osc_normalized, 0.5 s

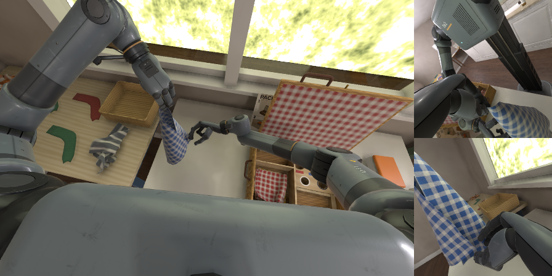R 423 97 965, -64 62 -46, 69 72 0, 21, tips 17 28 124, 25 66 125, 6 66 125, -13 40 67. L 405 169 1224, 4 -10 -99, 68 73 -5, 0, tips 16 -45 123, 24 -52 125, 6 -45 122, -14 -43 56. Base. Head 6 63. Camera 113 7 1600, 45 5 -89, 10 -99 0

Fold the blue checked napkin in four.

[-0.089, 0.124, -0.010, 0.000, 0.000, 0.000, 0.56, 0.000, 0.000, 0.000, 0.000, 0.000, 0.000, 0.000, 0.000, 0.000, 0.000, 0.000, 0.000, 0.000, 0.000, 0.000, 0.000, 0.000, 0.000, 1.00, 0.000, 0.000, 0.000, 0.000, 0.000, 0.000, 0.000, 0.000, 0.000, 0.000, 0.000, 0.000, 0.000, 0.000, 0.000, 0.000, 0.000]
